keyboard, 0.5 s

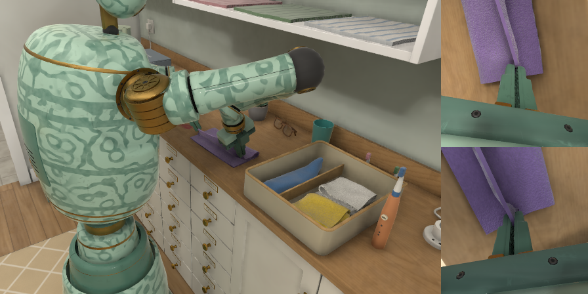R 84 559 957, 22 92 32, 79 -36 50, 3. L -69 557 1128, 52 85 -11, -85 50 -16, 2. Base. Camera 600, 2 49 87, 100 -3 0

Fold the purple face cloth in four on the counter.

R> a1 f3 s1 l1 x3 L> a1 f2 s1 x2
